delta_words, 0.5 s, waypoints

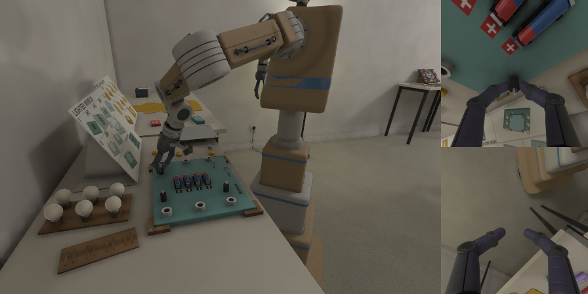R 240 254 1377, 0 100 0, -67 0 -74, 29, tips 0 -23 146, 0 23 147. L -202 381 703, -34 93 15, -42 0 -91, 11, tips 0 14 146, 0 -14 146. Base. Camera 425, 0 39 92, 100 -1 0

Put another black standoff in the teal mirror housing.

R right 0 tipaway 0 close 1t500500500i500500500 L down 5 tipaway 0 close 11t500490495i500516493
